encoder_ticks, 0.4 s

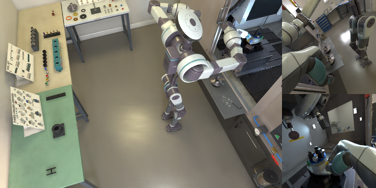R joints 80 -4 -84 74 7 -112 150, 799 183 314, 76 4 -65, 23 -95 21, 0, tips 22 49 153, 23 77 154, 9 55 81. L joints 113 98 -119 123 115 -63 -73, 372 419 214, 5 1 -100, -6 100 1, 19, tips 22 -31 153, 23 -85 155, 9 -55 93. Torso joints 571. Base. Camera -615 -1071 1805, 11 52 -84, 96 -28 -5
2957,2006,1092,2894,2124,776,3753,0,22,49,153,23,77,154,9,55,81,3332,3168,692,3445,3358,1327,1221,19,22,-31,153,23,-85,155,9,-55,93,571,0,0,2048

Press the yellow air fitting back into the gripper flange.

2932,1979,1124,2852,2092,757,3886,0,23,54,151,24,72,153,9,55,81,3333,3170,694,3445,3358,1327,1221,19,22,-31,153,22,-85,154,9,-55,93,570,0,0,2048
